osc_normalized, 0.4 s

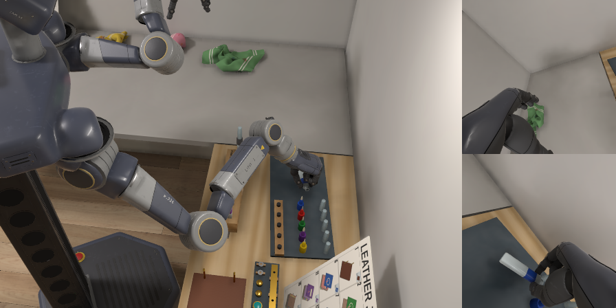R 628 -239 62, 1 -15 -99, 95 -30 5, 4, tips 15 33 124, 16 61 125, 7 44 63, -10 42 57, -22 41 51. L 477 263 382, 0 0 -100, -100 0 0, 96, tips 15 12 123, 21 -106 124, 4 -106 125, -13 -107 122, -28 -104 102. Base. Camera 97 -908 1041, 28 63 -72, 91 -40 0

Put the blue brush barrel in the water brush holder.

[-0.148, -0.030, 0.053, -0.178, -0.050, 0.416, 1.00, 0.000, 0.000, 0.000, 0.000, 0.000, 0.000, 0.000, 0.006, -0.003, 0.000, 0.000, 0.000, 0.000, 0.000, 0.000, 0.000, 0.000, 0.000, 0.000, 0.000, 0.000, -1.00, 0.000, 0.000, 0.000, 0.000, 0.000, 0.000, 0.000, 0.000, 0.000, 0.000, 0.000, 0.000, 0.000, 0.000, 0.000, 0.000, 0.000, 0.000]
